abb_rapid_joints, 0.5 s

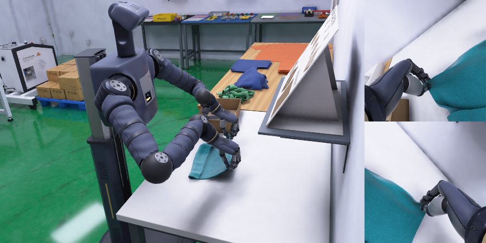R joints 56 44 -82 126 22 -81 77, 467 -111 858, 7 1 -100, 99 9 7, 2, tips 14 36 125, 21 53 126, 4 52 127, -13 47 122, -27 49 109. L joints 38 41 -64 130 14 -93 71, 445 126 858, 7 1 -100, -100 -3 -7, 3, tips 16 -35 125, 22 -52 126, 4 -53 126, -13 -47 122, -27 -49 110. Torso joints 683. Base. Camera 573 -1215 1575, -23 88 -42, 97 22 -8
T_ROB_R: MoveAbsJ [56.3,43.9,-81.7,126.3,21.8,-81.2,77.4], vmax, fine, tool0;
T_ROB_R: g_MoveTo 1.6;
T_ROB_R: Set_thumb [14.0,35.9,125.3];
T_ROB_R: Set_index [20.6,52.6,126.3];
T_ROB_R: Set_middle [4.2,52.4,126.5];
T_ROB_R: Set_ring [-12.7,47.2,121.9];
T_ROB_R: Set_little [-27.1,48.8,109.2];
T_ROB_L: MoveAbsJ [37.9,40.7,-63.7,130.4,13.6,-92.9,71.2], vmax, fine, tool0;
T_ROB_L: g_MoveTo 2.9;
T_ROB_L: Set_thumb [15.8,-34.5,124.8];
T_ROB_L: Set_index [21.6,-52.1,125.8];
T_ROB_L: Set_middle [4.4,-52.8,126.4];
T_ROB_L: Set_ring [-12.8,-47.2,122.1];
T_ROB_L: Set_little [-27.2,-48.7,109.5];
Set_torso [683.0];
Set_base [0.0,0.0,0.0];

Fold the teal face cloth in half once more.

T_ROB_R: MoveAbsJ [58.9,45.1,-78.7,131.0,20.6,-85.2,78.0], vmax, fine, tool0;
T_ROB_R: g_MoveTo 0.0;
T_ROB_R: Set_thumb [16.3,50.7,120.7];
T_ROB_R: Set_index [19.9,42.9,123.1];
T_ROB_R: Set_middle [4.5,47.3,124.3];
T_ROB_R: Set_ring [-12.7,47.2,122.0];
T_ROB_L: MoveAbsJ [42.8,39.9,-62.9,133.7,13.4,-96.2,69.6], vmax, fine, tool0;
T_ROB_L: g_MoveTo 0.0;
T_ROB_L: Set_thumb [16.3,-47.9,120.1];
T_ROB_L: Set_index [20.6,-44.1,122.7];
T_ROB_L: Set_middle [4.7,-47.3,123.7];
T_ROB_L: Set_ring [-12.7,-47.0,122.1];
T_ROB_L: Set_little [-27.1,-48.6,109.5];
Set_base [0.1,0.0,0.0];
